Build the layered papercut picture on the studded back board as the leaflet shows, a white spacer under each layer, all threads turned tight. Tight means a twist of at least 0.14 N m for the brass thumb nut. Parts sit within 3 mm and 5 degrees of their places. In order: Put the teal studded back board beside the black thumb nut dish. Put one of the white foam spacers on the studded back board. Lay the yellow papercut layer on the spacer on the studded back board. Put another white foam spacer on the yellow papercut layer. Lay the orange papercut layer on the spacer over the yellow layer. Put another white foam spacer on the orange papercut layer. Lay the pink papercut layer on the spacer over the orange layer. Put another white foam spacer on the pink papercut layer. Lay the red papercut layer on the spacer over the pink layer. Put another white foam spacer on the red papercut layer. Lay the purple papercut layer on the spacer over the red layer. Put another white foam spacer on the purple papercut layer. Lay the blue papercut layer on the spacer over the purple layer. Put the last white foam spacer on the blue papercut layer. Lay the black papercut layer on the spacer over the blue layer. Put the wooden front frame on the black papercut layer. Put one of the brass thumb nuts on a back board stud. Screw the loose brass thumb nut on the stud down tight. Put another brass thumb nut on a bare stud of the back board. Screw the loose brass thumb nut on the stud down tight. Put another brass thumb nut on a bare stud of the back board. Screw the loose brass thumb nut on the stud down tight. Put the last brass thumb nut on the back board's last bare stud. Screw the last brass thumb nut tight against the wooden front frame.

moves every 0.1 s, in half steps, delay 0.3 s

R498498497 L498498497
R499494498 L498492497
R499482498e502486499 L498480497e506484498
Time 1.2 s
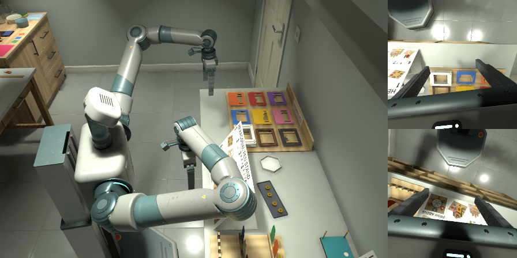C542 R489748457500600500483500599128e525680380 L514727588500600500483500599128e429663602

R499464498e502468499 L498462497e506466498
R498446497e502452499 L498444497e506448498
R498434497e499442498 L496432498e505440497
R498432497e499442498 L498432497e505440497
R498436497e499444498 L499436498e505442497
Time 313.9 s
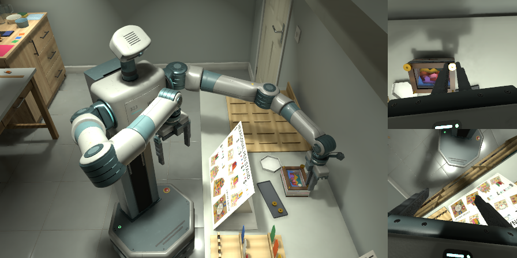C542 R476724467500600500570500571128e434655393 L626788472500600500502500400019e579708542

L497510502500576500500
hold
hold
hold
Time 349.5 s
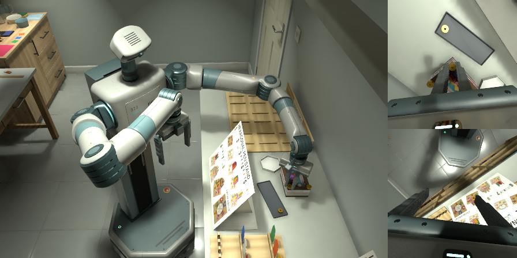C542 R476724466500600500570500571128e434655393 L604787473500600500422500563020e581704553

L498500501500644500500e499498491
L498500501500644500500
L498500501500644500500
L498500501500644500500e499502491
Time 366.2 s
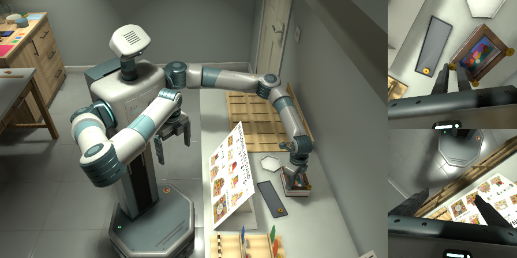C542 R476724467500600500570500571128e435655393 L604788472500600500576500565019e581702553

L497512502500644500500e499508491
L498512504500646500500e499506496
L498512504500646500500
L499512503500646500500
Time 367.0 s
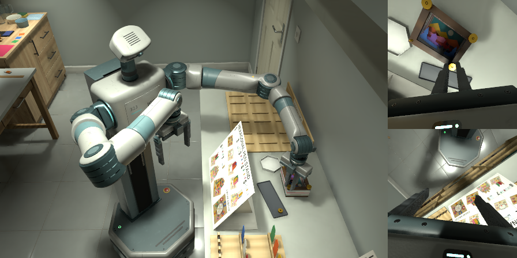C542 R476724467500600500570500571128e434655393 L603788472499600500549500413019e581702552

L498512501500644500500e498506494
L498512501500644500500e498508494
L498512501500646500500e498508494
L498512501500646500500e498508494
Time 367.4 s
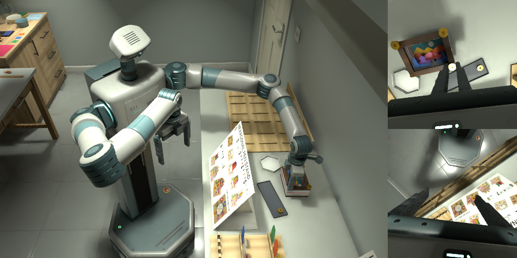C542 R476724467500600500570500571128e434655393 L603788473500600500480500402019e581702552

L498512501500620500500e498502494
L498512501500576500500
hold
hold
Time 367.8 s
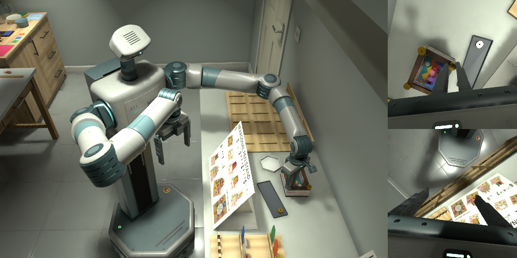C542 R476724467500600500570500571128e435655393 L604788473500600500414500449019e581702552

hold
hold
L498504501500502500510
L498498501e499510498
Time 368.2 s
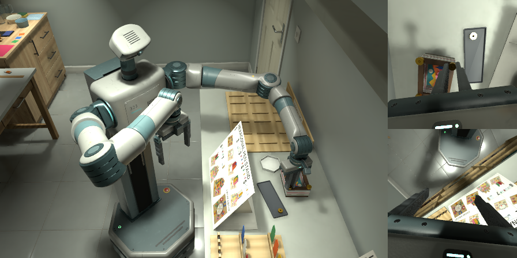C542 R476724467500600500570500571128e435655393 L604788473500600500405500469019e581701552

Le499512498
L497492502499494498500
L497492502499456498500
L497494502500414500500
L497496499500382500500
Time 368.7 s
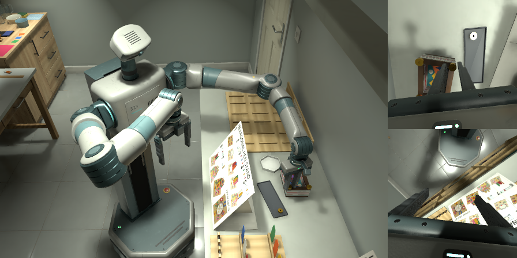C542 R477724466500600500571500571128e435655393 L604789472499600500405500470029e581702553

L497498499500368500500e500502488
L497500499500364500500
L496498501500364500500
L497496502500364500500e499500496
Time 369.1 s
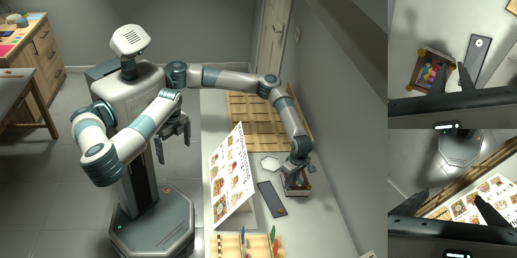C542 R476723467500600500570500571128e435655393 L604788473500600500422500437029e581703553

L497496502500364500500
L498498501500364500500
L499498498500364500500e499504491
L497498499500364500500
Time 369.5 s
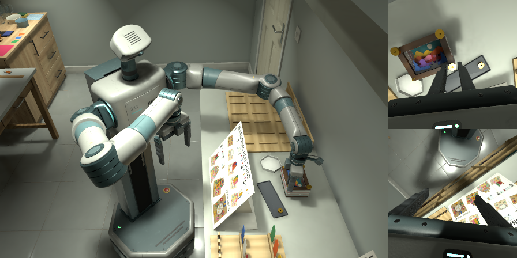C542 R477724467500600500570500571128e435655393 L604788473500600500489500401029e581703553

L497498499500364500500e499498491
L496496501500364500500
L498496501500364500500
L497498499500364500500
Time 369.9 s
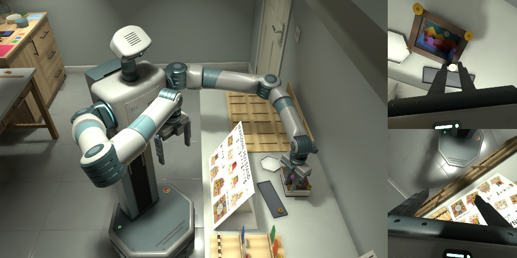C542 R477724467500600500570500571128e434655393 L604788473500600500563500422029e581703553

L498498501500364500500e499502491
L497498499501364502500
L496498501501364502500
L497498499500364500500e498500494
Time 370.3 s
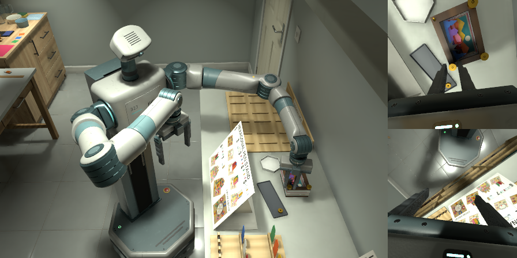C542 R477724467500600500570500571128e434655393 L604788473500600500599500489029e581703554

L497498502500364500500
L498496501500364500500
L498496501500362500500e498500494
L497498499500362500500
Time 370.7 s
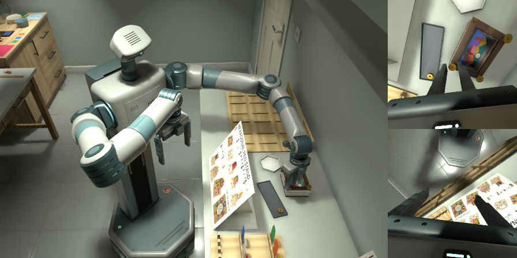C542 R477724467500600500570500571128e434655393 L604788473500600500572500570029e581703553

L497498499500370500500
L496498501500408500500
L497498502500450500500
hold
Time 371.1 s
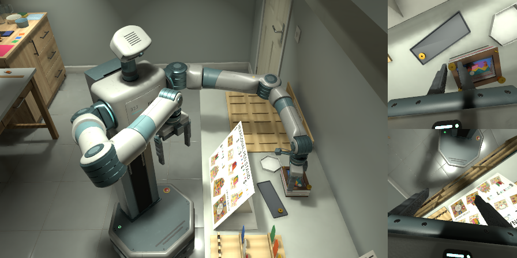C542 R477724467500600500570500571128e434655393 L604788473500600500501500600029e581703553

hold
L497496499
hold
hold
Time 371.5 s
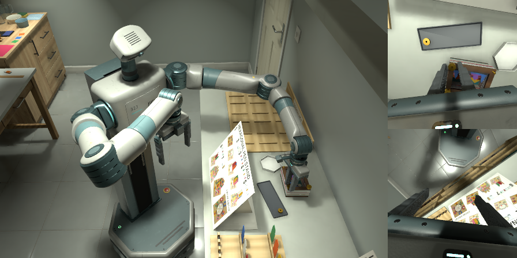C542 R477724466500600500570500571128e435655393 L604788473500600500470500595029e581703553

L497498499500500500471
hold
hold
hold
hold
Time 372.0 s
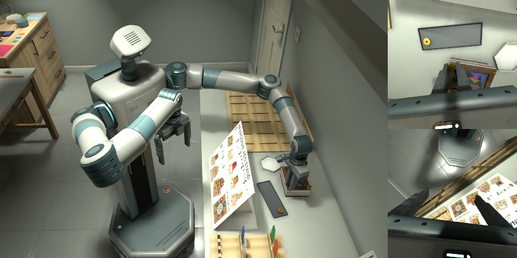C542 R477724467500600500570500571128e435655393 L604788473500600500470500595019e581703553

L498504501
L498510501500508500500
L498512501500542500500e498506489
L498512501500584500500e498502494
L498512501500616500500e498502494
L498512501500630500500e499506491
L498510501500634500500e498508494
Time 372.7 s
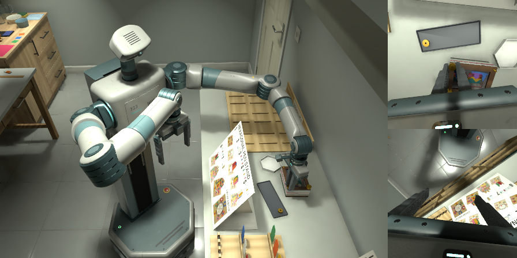C542 R476723467500600500570500571128e435655393 L604788473500600500489500599019e581703553

L498510501500634500500e498508497
L498510501500634500500e498508494
L498510501500634500500e498506497
L498510501499634498500e499506498
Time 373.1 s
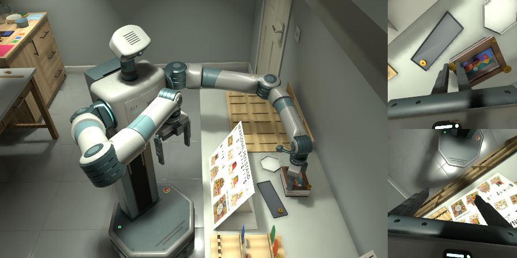C542 R476724467500600500570500571128e435655393 L604788473499600500551500586019e581702553

L498510501499634498500e499506498
L498510501499634498500e499508498
L498510501502634499500e497510492
L498510501502634499500e497506492
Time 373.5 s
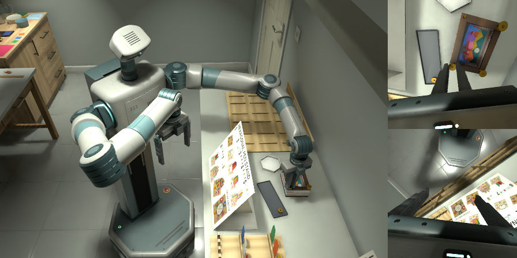C542 R476724467500600500570500571128e434655393 L604788472500600500598501517019e581702553

L498510501500634500500e498506494
L498510501500634500500e498508494
L498510501500634500500e498508494
L498510501500634500500e498508494
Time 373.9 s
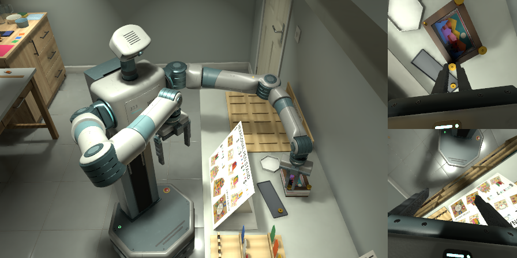C542 R476724467500600500570500571128e435655393 L604788472500600500583500444019e581702552

L498510501500634500500e498508494
L498510501500636500500e498508494
L498510501500636500500e498506497
L498510501500634500500e498504497
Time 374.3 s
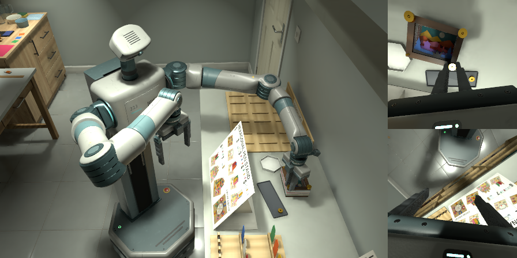C542 R476724467500600500570500571128e435655393 L604788473500600500531500405019e581703552

L498510501500626500500e499506498
L498510501500592500500e499506498
hold
hold
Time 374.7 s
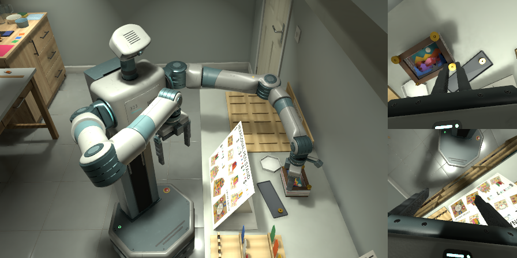C542 R476724467500600500570500571128e435655393 L604788473500600500456500410019e581702552

hold
hold
L498508501498510501500
L498506501497516502500
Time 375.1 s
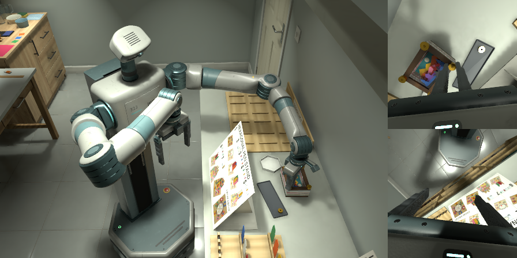C542 R476724467500600500570500571128e434655393 L604788473500600500431500428019e581702552

L498506501495522503500
L498504501495522503500
L498504501494518502500
hold
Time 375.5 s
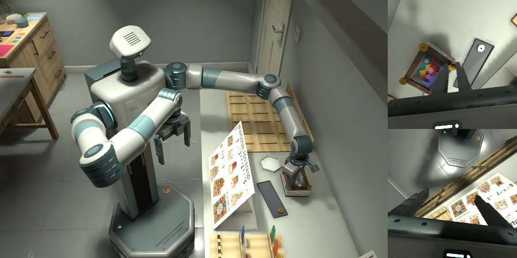C542 R476724466500600500570500571128e434655393 L604788473499600499426499432019e581703553

hold
hold
hold
L498502501498504501500
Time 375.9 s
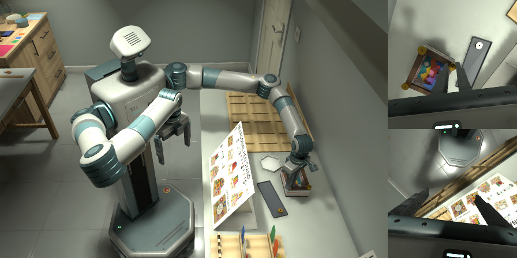C542 R476724467500600500570500571128e434655393 L604788473498600497422497438019e581703555

L498502501498508501500
hold
hold
hold
hold
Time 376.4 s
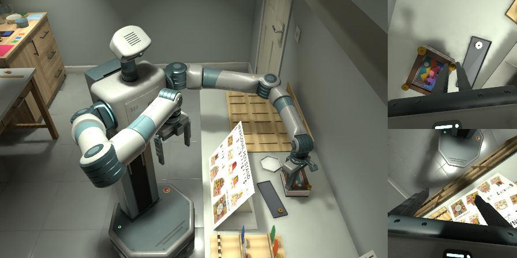C542 R476724466500600500570500571128e434655393 L604788473498600497420496440019e581703555

L498500501503502498500
L498498501507502496510
L498496501508502495507
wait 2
L497496502500500500504
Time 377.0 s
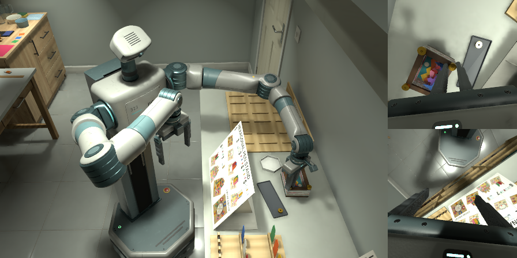C542 R477724467500600500570500571128e434655393 L604789473499600499420498441029e581703553

hold
hold
hold
L496494498
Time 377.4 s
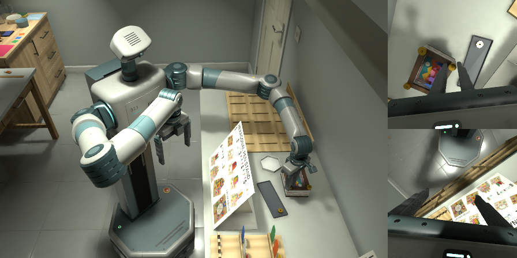C542 R476724467500600500570500571128e434655393 L604788473500600500419500441030e581702553

L492478496500492500500
L491460489500476500500
L490460488500442500500e498480487
L490474488500406500500e498486482
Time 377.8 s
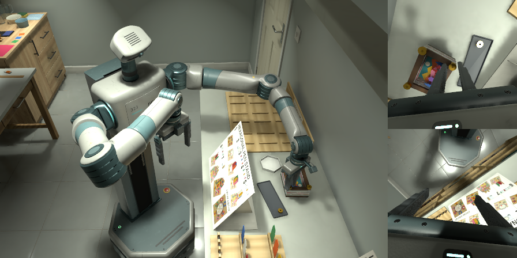C542 R477724466500600500570500571128e434655393 L604787472499600500420500440030e581702553

L490488488500380500500e497494485
L490496488500368500500e498502482
L487500484502366499500e495504482
L486500483502364499500e495502474
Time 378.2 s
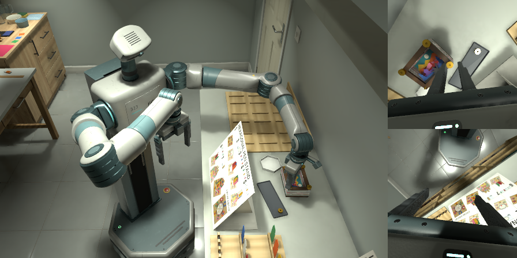C542 R477723466500600500570500571128e435655393 L602782470499600500453500412030e581699552

L485500481502364499500e495502470
L485502481500362500500e495504474
L487502480500364500500e495506477
L487502480500364500500e495506477
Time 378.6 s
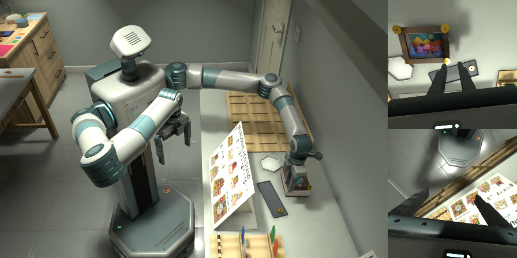C542 R477723466500600500570500571128e434655393 L601783468500600500519500402030e581699550

L487504480500364500500e494504473
L485504481500364500500
L485504481500362500500
L485506481500362500500
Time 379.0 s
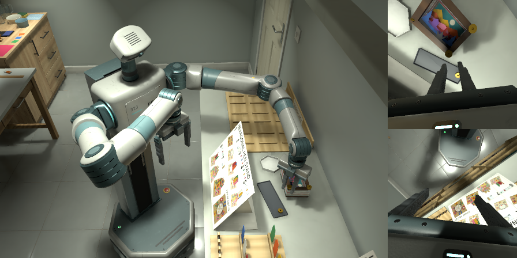C542 R477724467500600500570500571128e434655393 L599784464500600500588500453030e580700546

L484506479500362500500e493508471
L484508479500364500500e493506471
L484510479500364500500e492506474
L485512481500364500500e492510474
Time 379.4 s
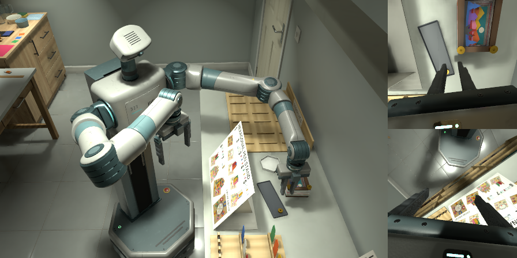C542 R477724466500600500570500571128e435655393 L597785461500600500596500530030e579701543

L484510479500364500500e492510469
L484512479500364500500e491510472
L485514481500364500500e491512472
L488514482500362500500e491512475
